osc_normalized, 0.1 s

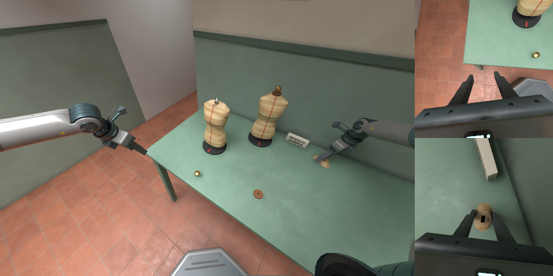R 556 -694 17, 12 10 -99, 33 -94 -6, 52. L 582 271 168, 31 -17 -94, -48 -88 0, 62. Base. Camera 136 -9 666, 70 -6 -71, -9 -100 0

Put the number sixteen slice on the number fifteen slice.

[-0.023, 0.128, 0.000, -0.003, -0.001, 0.027, 0.23, 0.000, 0.000, 0.000, 0.000, 0.000, 0.000, 0.03, 0.000, 0.000, 0.000]
